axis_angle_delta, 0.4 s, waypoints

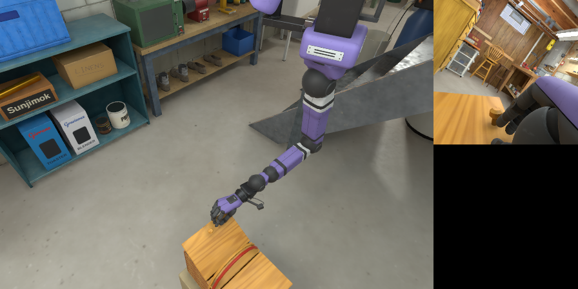R 181 403 669, 19 53 -82, 46 69 55, 14, tips 15 33 122, 21 62 123, 4 62 123, -12 63 120, -28 65 108. Base. Camera -84 903 1714, 34 -62 -71, -88 -48 0

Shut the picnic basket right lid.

position: 1.8 -0.7 -3.7; gripper: 1.5; thumb: 0.0 -0.1 0.0; index: 0.0 0.0 0.0; middle: 0.0 0.0 0.0; little: 0.0 0.0 0.0
base: 0.0 0.0 0.0
